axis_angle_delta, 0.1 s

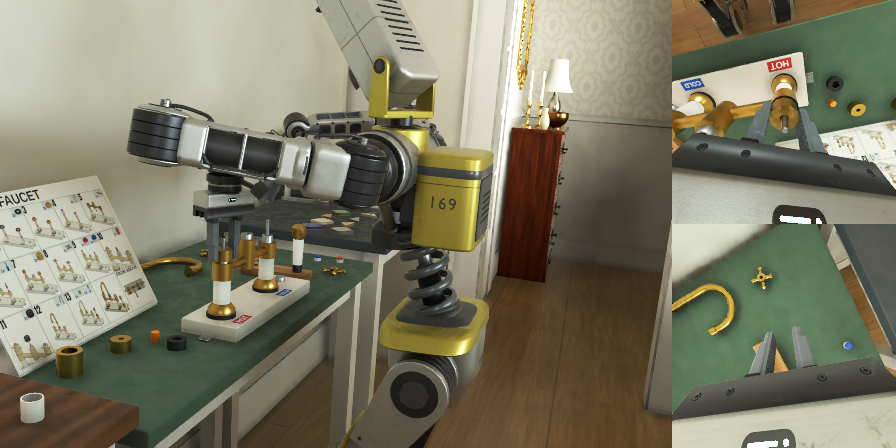R 488 -400 183, 40 -11 -91, -26 -97 0, 24. L 350 83 158, 0 0 -100, 42 91 0, 35. Base. Camera -291 1269 502, 32 -92 -20, -94 -34 6

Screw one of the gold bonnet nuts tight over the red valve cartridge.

right position: 0.0 0.0 0.0
left rotation: 0.00 0.00 -1.00 28.5; gripper: 2.5
base: 0.0 0.0 0.0
